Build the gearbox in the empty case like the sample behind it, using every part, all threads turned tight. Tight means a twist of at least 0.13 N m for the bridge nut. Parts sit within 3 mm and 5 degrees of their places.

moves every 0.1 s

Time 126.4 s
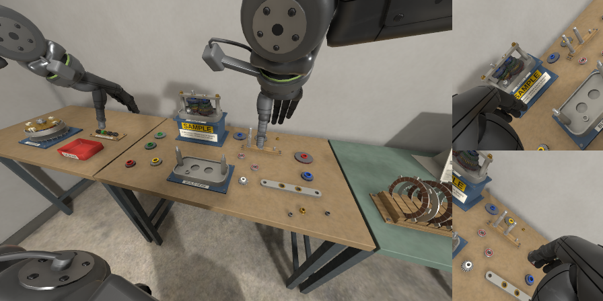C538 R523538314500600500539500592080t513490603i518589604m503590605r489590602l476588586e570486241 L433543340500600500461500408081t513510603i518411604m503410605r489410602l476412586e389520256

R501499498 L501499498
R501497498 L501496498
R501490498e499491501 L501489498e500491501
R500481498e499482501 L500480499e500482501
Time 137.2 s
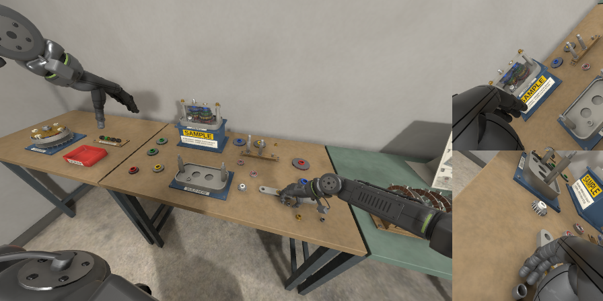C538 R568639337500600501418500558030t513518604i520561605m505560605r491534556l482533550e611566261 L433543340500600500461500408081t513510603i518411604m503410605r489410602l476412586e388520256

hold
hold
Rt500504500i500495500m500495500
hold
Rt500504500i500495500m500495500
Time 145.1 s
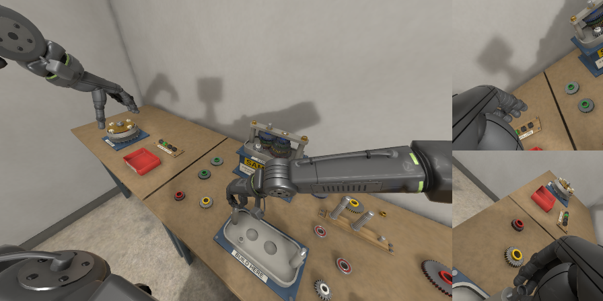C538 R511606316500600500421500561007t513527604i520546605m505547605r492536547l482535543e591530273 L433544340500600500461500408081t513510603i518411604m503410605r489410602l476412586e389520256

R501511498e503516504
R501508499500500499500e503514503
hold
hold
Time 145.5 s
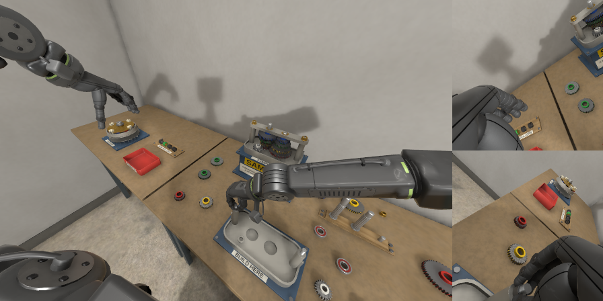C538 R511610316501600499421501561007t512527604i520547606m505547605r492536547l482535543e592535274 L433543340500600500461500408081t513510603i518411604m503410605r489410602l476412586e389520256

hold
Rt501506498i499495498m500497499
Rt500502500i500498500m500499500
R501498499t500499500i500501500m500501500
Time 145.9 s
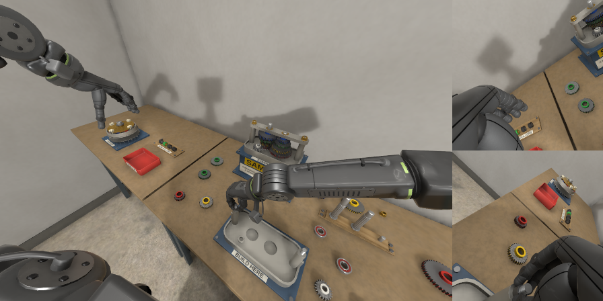C538 R511610316501600499421501561007t512527604i520547606m505547606r492536547l482535543e592535274 L433543340500600500461500408081t513510603i518411604m503410605r489410602l476412586e389520256

R501497499t500499500i500501500m500501500
R501491498t500498500i499502500m500502500
R502485498t500498500i500502500m500503500
R508480498t500495500i500507500m500507500r500500501l500499501
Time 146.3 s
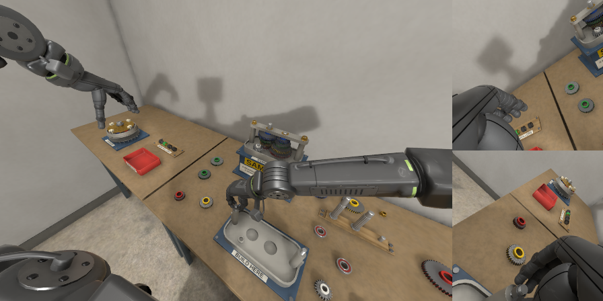C538 R511607316501600500421501561012t512525604i520550606m505550606r492536547l482535543e592534273 L433543340500600500461500408081t513510603i518411604m503410605r489410602l476412586e389520256

R518479497t500489500i500515498m500512499r500499504l500500502
R537481495t501485500i500518499m500516499r500499503l500499503
R555485493t501483500i500518500m500517500r500499505
R569490492t501489500i500511500r500499504l501498504e549506457
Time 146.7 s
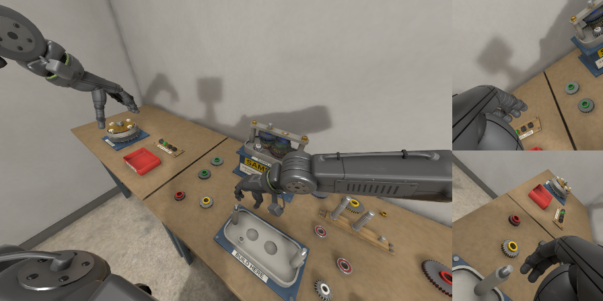C538 R523600315501600500421501561044t512510604i520568605m505566605r492535551l481534546e602532265 L433543340500600500461500408081t513510603i518411604m503410605r489410602l476412586e389520256

R576496491t500496500i500505500r500499504e549513452
R578504491r500500502e545519450
R577513491r500500501l500500502e539526452
R575524492e531529457
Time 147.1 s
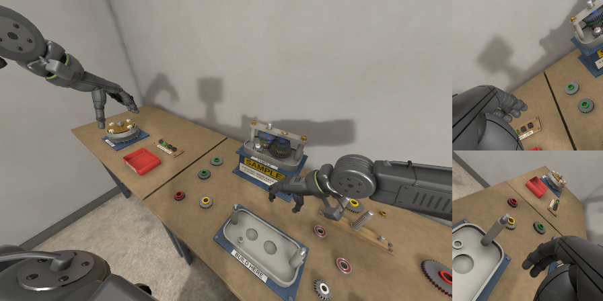C538 R549601312500600500421500561054t513506604i520573605m505572605r492534555l482533549e619538248 L433543340500600500461500408081t513510603i518411604m503410605r489410602l476412586e388520256

R572533492e525532461
R568541492e519531466
R563545492500499500500e513531474
R555543493
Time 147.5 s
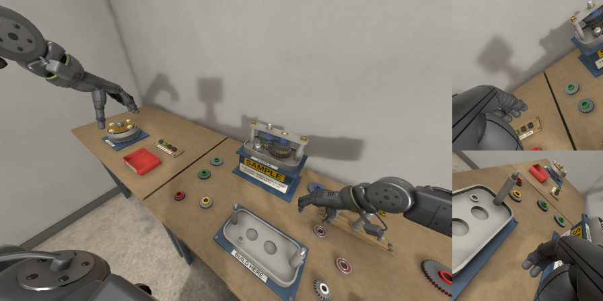C538 R574615310500600500420500561054t513506604i520573605m505572605r492534555l482533550e626549235 L433544340500600500461500408081t513510603i518411604m503410605r489410602l476412586e388520256

R546537494
R534527496500500499500
R523519497
R514511498
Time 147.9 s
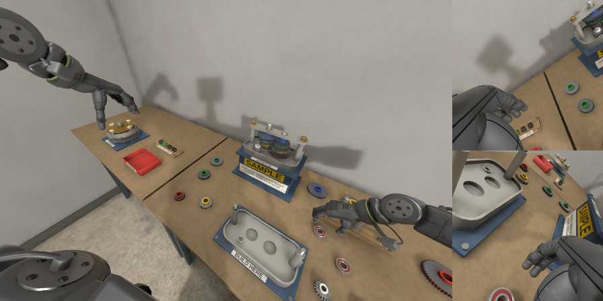C538 R588626309500600500420500560054t513506604i520573605m505572605r492534555l482533550e628557230 L433544340500600500461500408081t513510603i518411604m503410605r489410602l476412586e388520256

R507506498
R503502499
hold
hold
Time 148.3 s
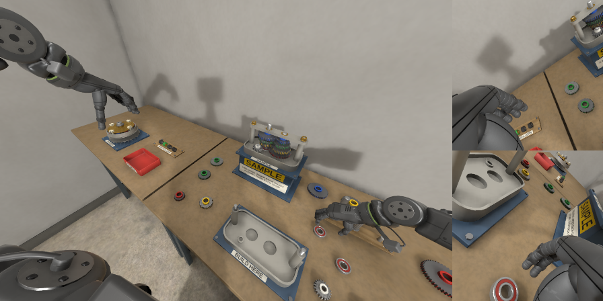C538 R590628308500600500420500560054t513506604i520573605m505572605r492534555l482533550e628558230 L433544340500600500461500408081t513510603i518411604m503410605r489410602l476412586e388520256

hold
hold
hold
R499499499
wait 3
R498496500
R496495501
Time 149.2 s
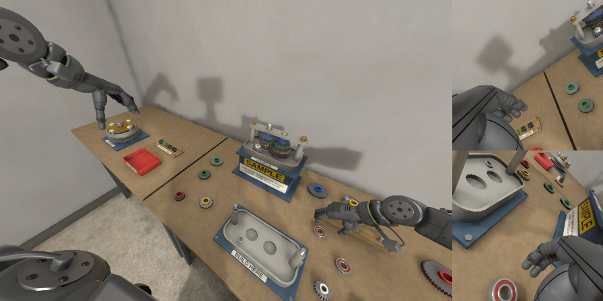C538 R589627309500600500420500560054t513506604i520573605m505572605r492534555l482533550e628558230 L433544340500600500461500408081t513510603i518411604m503410605r489410602l476412586e388520256

R495504502
R494517502
R496524502e497509509
R497524501e497507509
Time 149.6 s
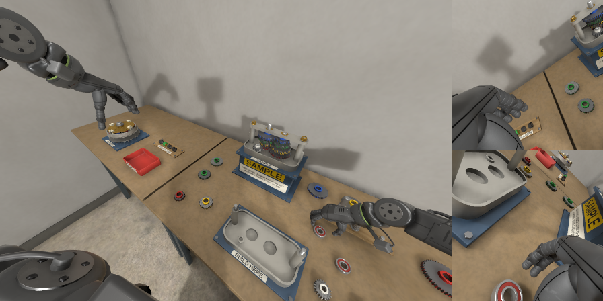C538 R588633310500600499420500560054t513506604i520573605m505572605r492534555l482533550e627559232 L433544340500600500461500408081t513510603i518411604m503410605r489410602l476412586e388520256

R499520500
R500516499
R500511499
R499506499501500500500
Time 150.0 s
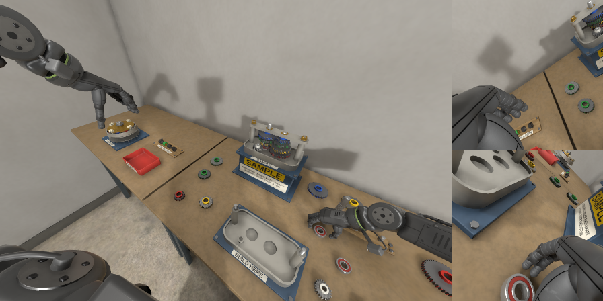C538 R587638310500600500420500560054t513506604i520573605m505572605r492534555l482533550e626561234 L433543340500600500461500408081t513510603i518411604m503410605r489410602l476412586e388520256

R500503499
L500500499
hold
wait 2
Rt500505500i500495500m500495500
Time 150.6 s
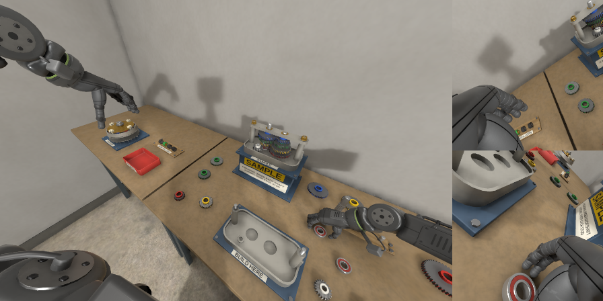C538 R587639310500600500420500560053t513506604i520573605m505572605r492534555l482533550e626562234 L433543340500600500461500408081t513510603i518411604m503410605r489410602l476412586e388520256

hold
Rt500505500i500495500m500495500
Rt500505500i500495500m500495500
Ri500495500m500495500
